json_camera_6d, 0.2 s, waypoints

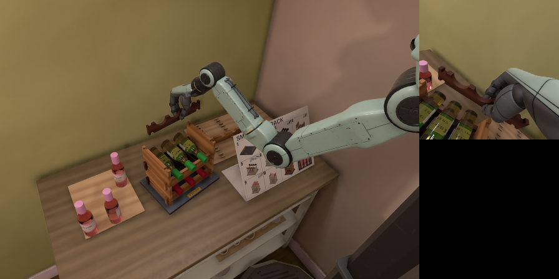R -121 -103 1132, -14 76 63, -69 -54 49, 6, tips 20 44 148, 31 69 150, 8 68 150, -14 52 68. Base. Camera 1012, 6 -71 -70
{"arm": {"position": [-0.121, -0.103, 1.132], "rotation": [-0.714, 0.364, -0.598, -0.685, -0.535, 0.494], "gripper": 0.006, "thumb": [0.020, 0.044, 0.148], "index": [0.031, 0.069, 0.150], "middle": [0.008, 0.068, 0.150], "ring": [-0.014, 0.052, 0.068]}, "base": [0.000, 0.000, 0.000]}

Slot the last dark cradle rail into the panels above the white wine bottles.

{"arm": {"position": [-0.136, -0.080, 1.102], "rotation": [-0.690, 0.366, -0.625, -0.706, -0.533, 0.467], "gripper": 0.000, "thumb": [0.022, 0.066, 0.139], "index": [0.029, 0.057, 0.146], "middle": [0.007, 0.057, 0.145], "ring": [-0.014, 0.052, 0.068]}, "base": [0.000, 0.000, -0.001]}
